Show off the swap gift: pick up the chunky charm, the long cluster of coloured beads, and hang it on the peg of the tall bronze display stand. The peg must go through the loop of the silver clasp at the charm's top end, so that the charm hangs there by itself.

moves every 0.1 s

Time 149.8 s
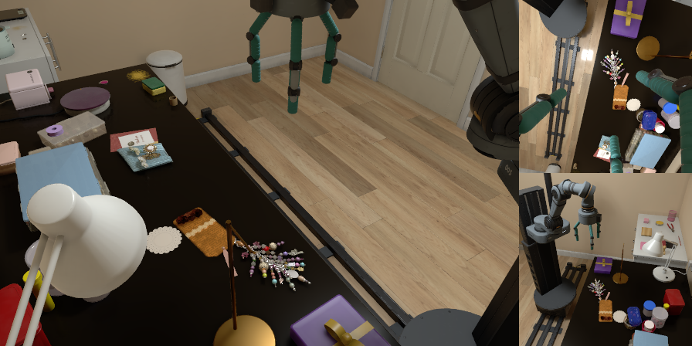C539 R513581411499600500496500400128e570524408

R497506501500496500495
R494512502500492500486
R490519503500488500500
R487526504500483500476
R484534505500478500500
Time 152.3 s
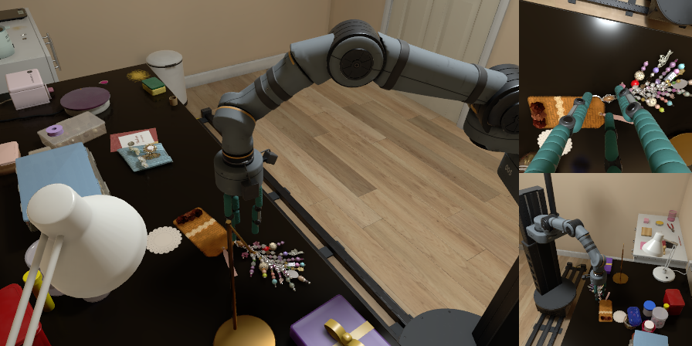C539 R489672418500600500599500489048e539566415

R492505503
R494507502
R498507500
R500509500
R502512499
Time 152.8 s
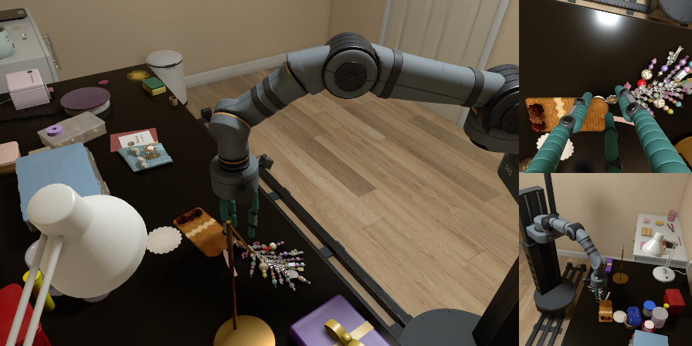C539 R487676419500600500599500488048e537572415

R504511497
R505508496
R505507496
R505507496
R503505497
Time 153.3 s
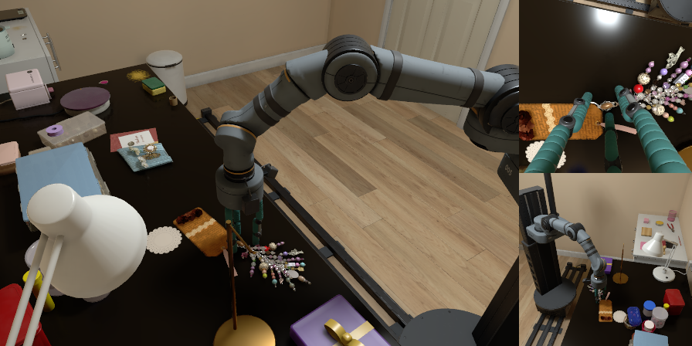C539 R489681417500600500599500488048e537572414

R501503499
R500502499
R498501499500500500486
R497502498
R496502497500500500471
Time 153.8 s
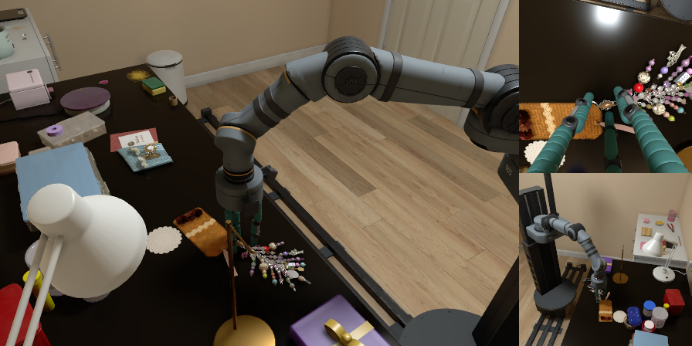C539 R489681416499600500599501488039e537573414

hold
R499502499500500499500
R500502500
hold
hold
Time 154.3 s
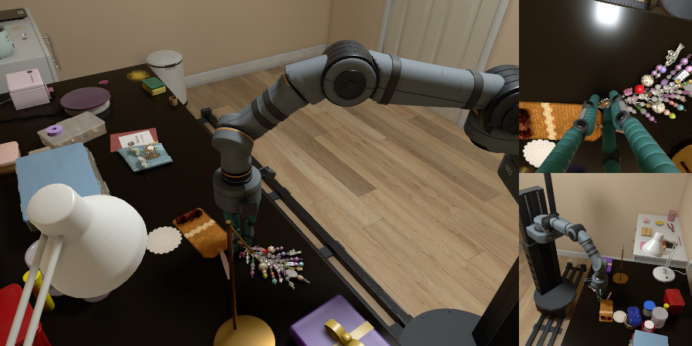C539 R488681415500600500599500488022e537574413

R500502500500500500490
R500502500500500500490
R500502500500500500490
hold
hold
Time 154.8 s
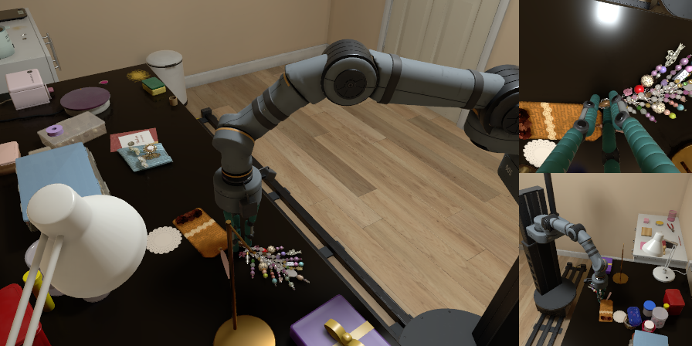C539 R488681415499600500599500488021e537574413

hold
hold
R505500501
R509499502
R513498503
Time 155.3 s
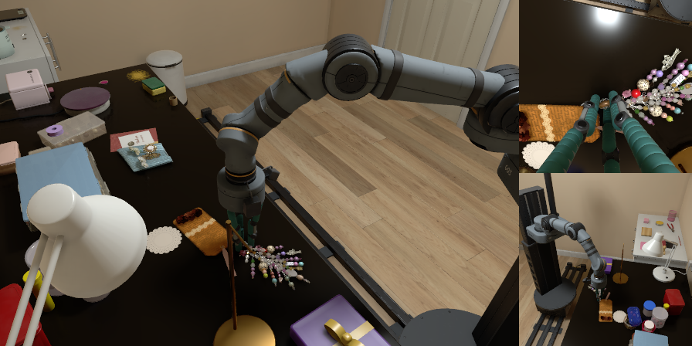C539 R490681416500600500599500488020e537572414

R515497503
R516496503
R515494502500500499500
R510488501
R505481499
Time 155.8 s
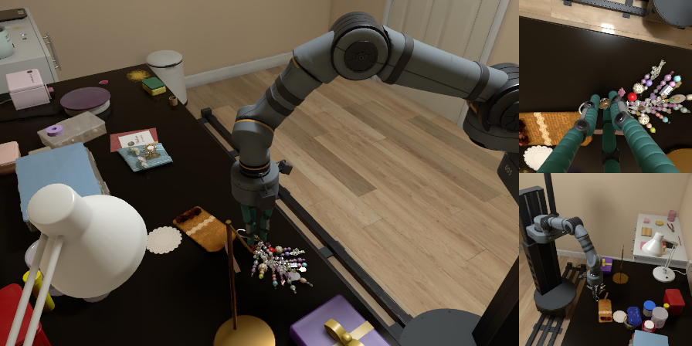C539 R497677417500600500599500488020e540563415

R505471498
R507462497501500500500
R510452495503501502500
R513445491504501504500
R516443486506502507500
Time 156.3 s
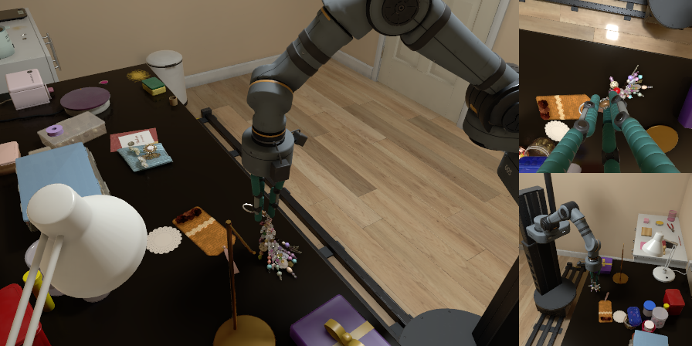C539 R502652414494600504599507486020e550544412

R518445482508503509500
R519449475511504511500
R519453468513504512500
R518459461514505514500
R517464456516505515500
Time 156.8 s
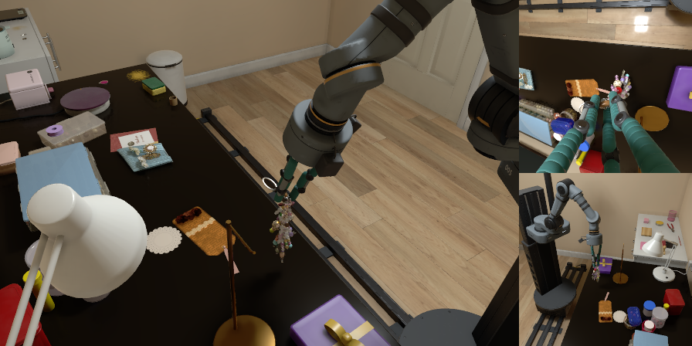C539 R513627398472592525593533483020e575522395

R515470451517505516500
R512474447517506517500
R509479444518506518500
R507483441519505518500
R503488439519505518500
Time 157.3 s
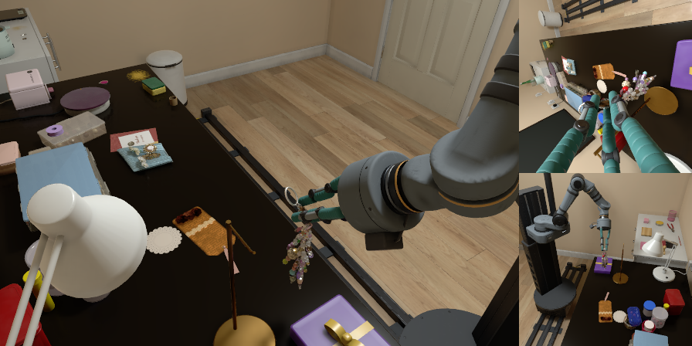C539 R519616369451567555576564491020e584523363

R500492438519505517500
R496496439520505517500
R492499441521505517500
R487503449520504516500
R482506459517503513500
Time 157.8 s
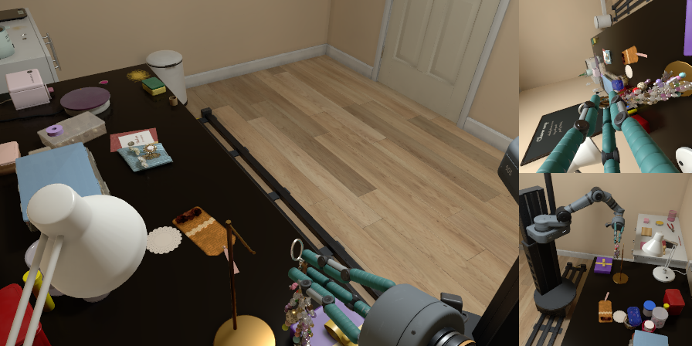C539 R516615339444527578555583511020e582553322

R478508476514502511500
R475509492511502508500
R478508503508501505500
R485505509
R492502507501499501500
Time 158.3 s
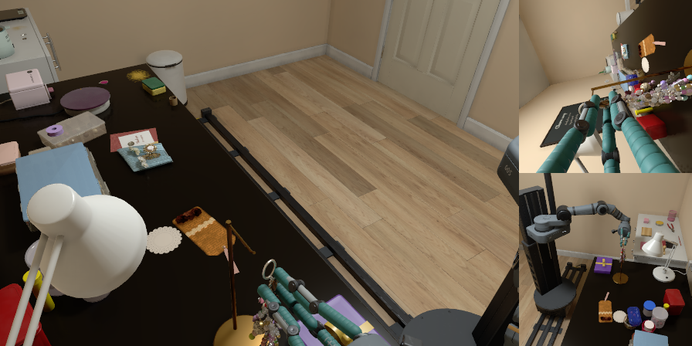C539 R505618337445509583546586522020e577579315

hold
hold
hold
hold
hold
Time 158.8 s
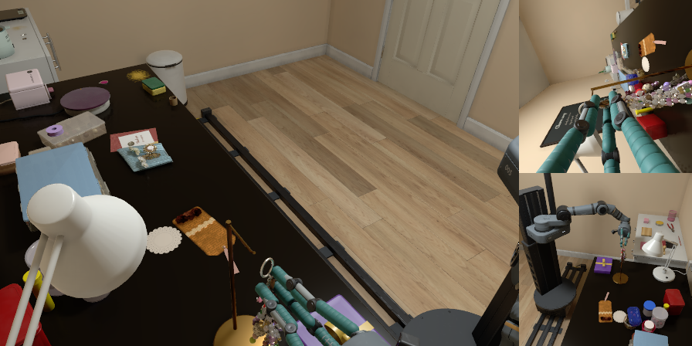C539 R505618337444509583546586521020e576579316

hold
hold
hold
hold
hold
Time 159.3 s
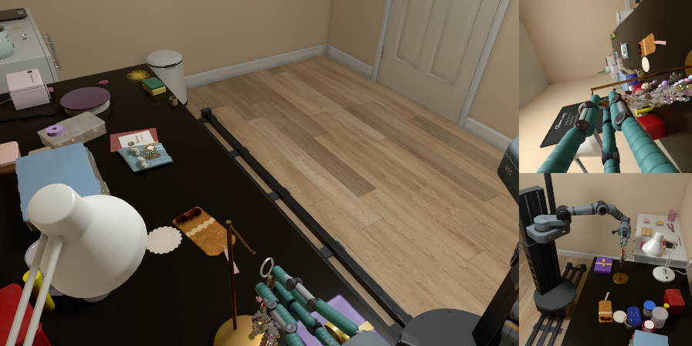C539 R505618337444509583546586521020e576579316

hold
hold
hold
hold
hold
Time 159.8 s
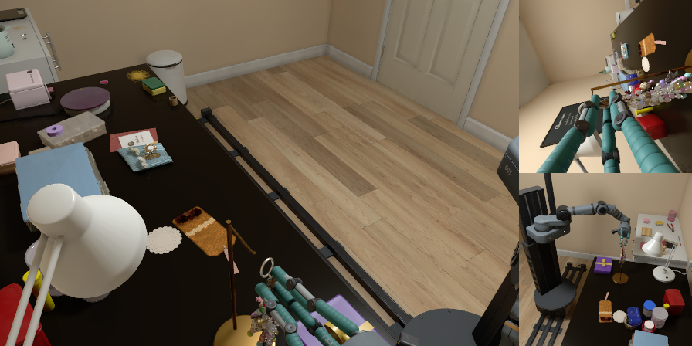C539 R505618337444509583546586521020e576579316

hold
hold
hold
hold
hold
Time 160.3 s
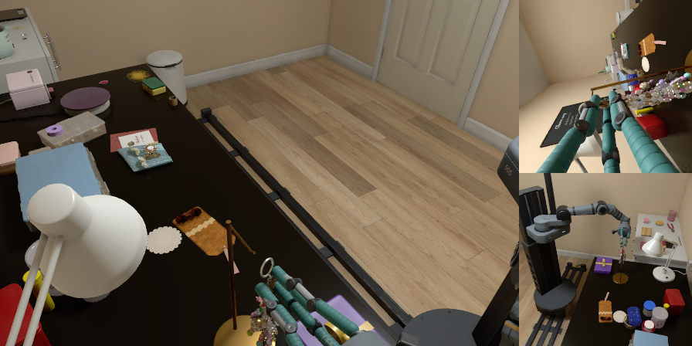C539 R505618337444509583546586521020e576579316

hold
hold
hold
R497499504
R494499509
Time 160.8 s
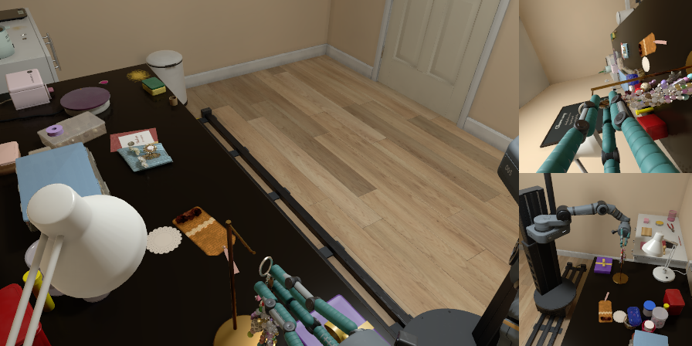C539 R504618338444509583546586521020e576579316

R492500512
R491501513
R492503513
R492504513
R492504513
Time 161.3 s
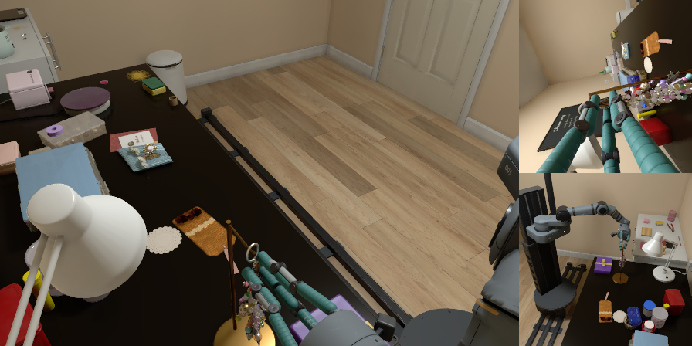C539 R500619345444509583546586521020e572577320

R492505512
R494505510
R495505507
R497504504
R499503503
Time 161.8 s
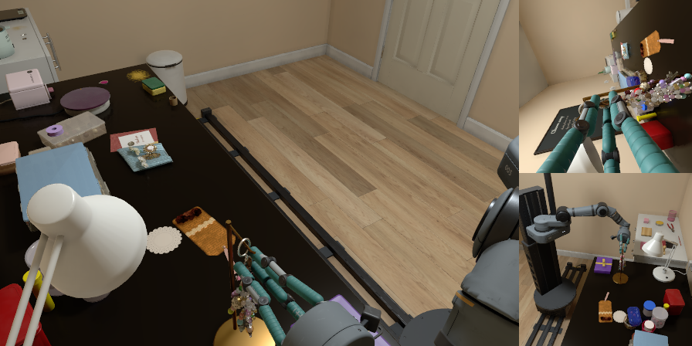C539 R497622349444509583546586521020e569578322

hold
R500500500
hold
hold
R500500500500500500514
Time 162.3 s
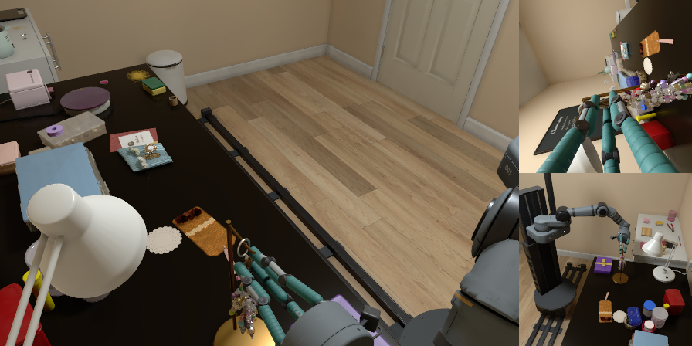C539 R497622350444509583546586521020e569578323

hold
hold
hold
hold
hold
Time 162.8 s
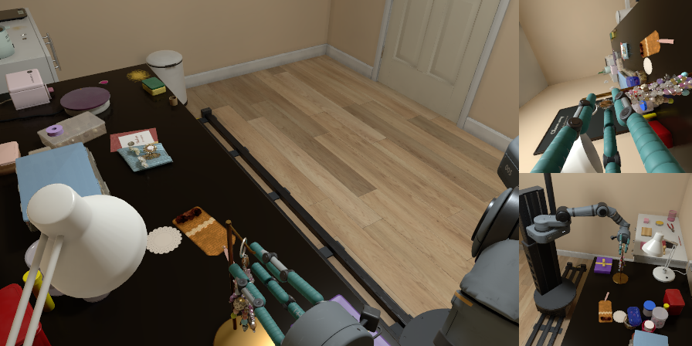C539 R497622350444509583546586521034e569578323

R500500500501500500512
R501500499
R502499497500500500524
R504499493
R508499488500500500526
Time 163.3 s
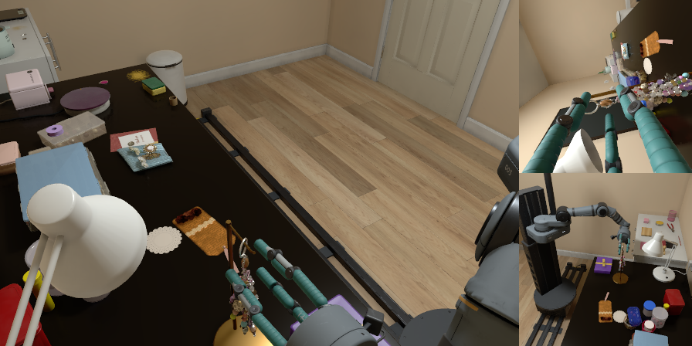C539 R498622348445509583546586522057e569579322

R512498482
R515497477500500500518
R517497475
R517498474500500501513
R516498477
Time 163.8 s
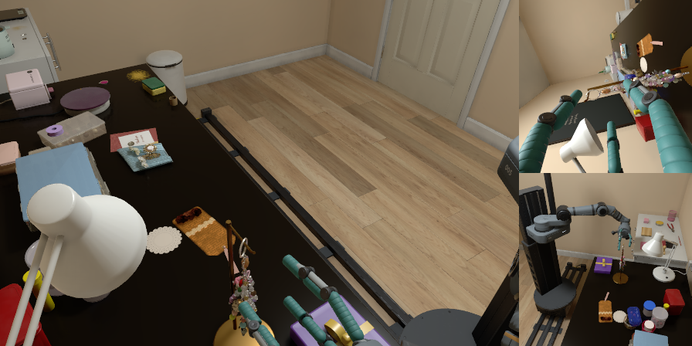C539 R507620335444509583546586521086e577582315

R513498481500500500500
R507499490
R502500497
hold
hold
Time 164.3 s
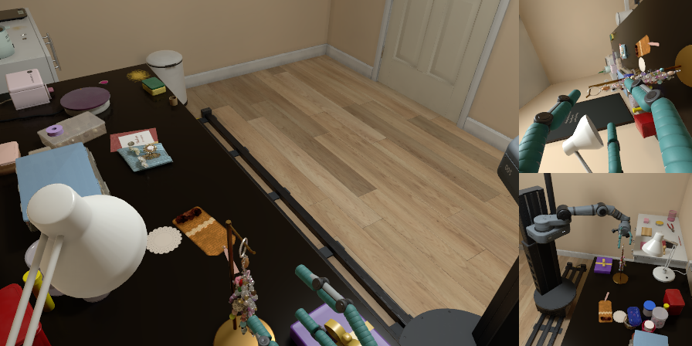C539 R509620331445509583546586521088e580585312

hold
hold
hold
hold
hold
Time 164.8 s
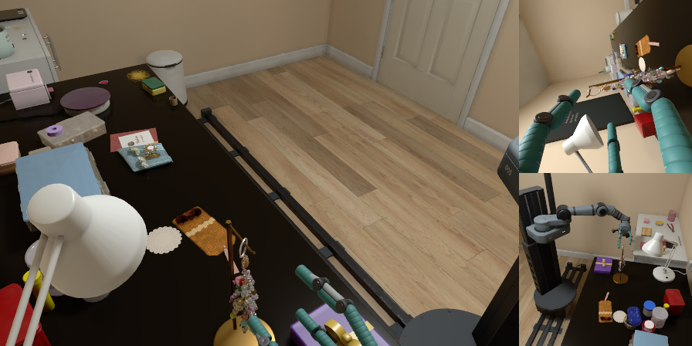C539 R509620331444509583546586521088e580585312

hold
hold
hold
hold
hold
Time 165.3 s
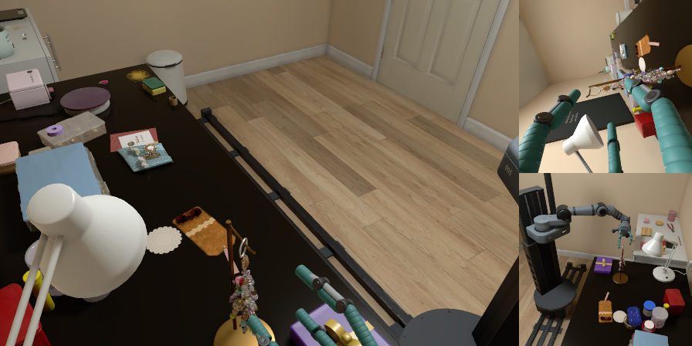C539 R509620331444509583546586521088e580585312

hold
hold
hold
hold
hold
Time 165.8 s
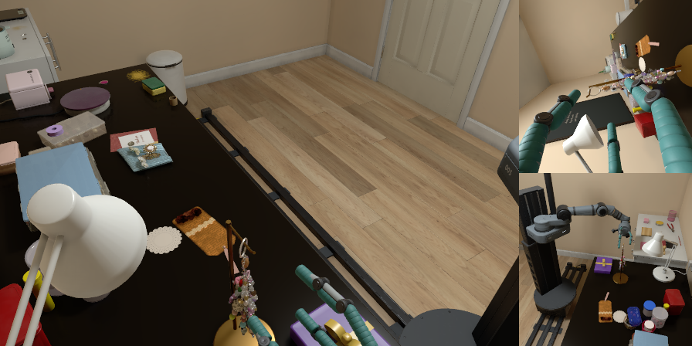C539 R509620331444509583546586521088e580585312

done
